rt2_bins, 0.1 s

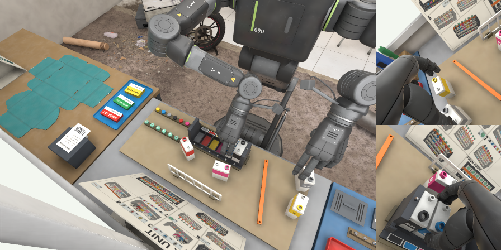R 424 45 88, 0 -2 -100, 100 0 0, 50, tips 14 14 124, 23 78 125, 6 78 125, -10 42 56, -22 42 51. L 419 256 199, 0 0 -100, -100 3 0, 95, tips 15 9 124, 24 -100 125, 6 -103 125, -10 -40 67, -21 -39 61. Base. Camera 787 156 772, -44 -35 -83, -53 84 -8

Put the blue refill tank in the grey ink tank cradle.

0 128 128 128 128 128 128 118 128 128 128 128 129 128 128 128 128 128 128 128 128 128 128 134 116 125 128 128 108 35 128 129 129 128 130 128 128 125 128 128 128 128 128 128 128 128 128 128
